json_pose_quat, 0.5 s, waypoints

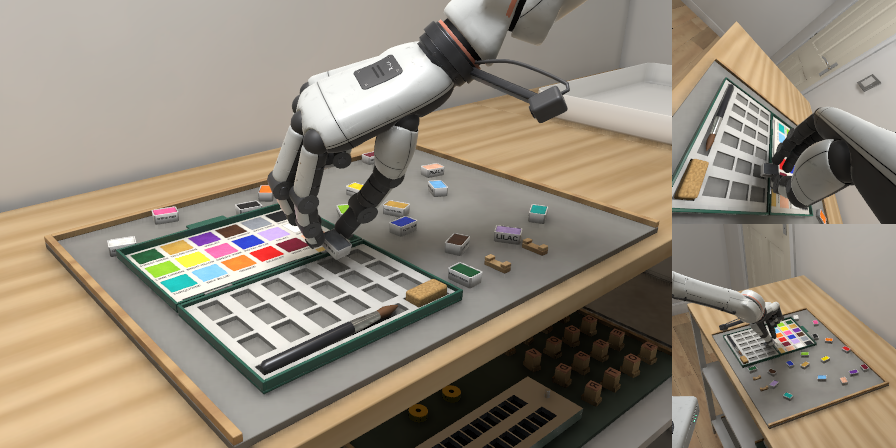R 442 350 61, 28 17 -94, -12 98 14, 13, tips 21 48 176, 34 83 179, 9 82 177, -14 59 84, -30 58 76. Base. Camera -175 458 339, 90 -17 -41, -19 -98 -1
{"arm": {"position": [0.442, 0.350, 0.061], "rotation": [0.149, -0.051, 0.984, 0.081], "gripper": 0.013, "thumb": [0.021, 0.048, 0.176], "index": [0.034, 0.083, 0.179], "middle": [0.009, 0.082, 0.177], "ring": [-0.014, 0.059, 0.084], "little": [-0.030, 0.058, 0.076]}, "base": [0.000, 0.000, 0.000]}

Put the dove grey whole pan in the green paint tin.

{"arm": {"position": [0.439, 0.351, 0.044], "rotation": [0.120, -0.038, 0.989, 0.084], "gripper": 0.001, "thumb": [0.022, 0.054, 0.175], "index": [0.033, 0.079, 0.177], "middle": [0.009, 0.081, 0.177], "ring": [-0.015, 0.059, 0.084], "little": [-0.030, 0.057, 0.077]}}
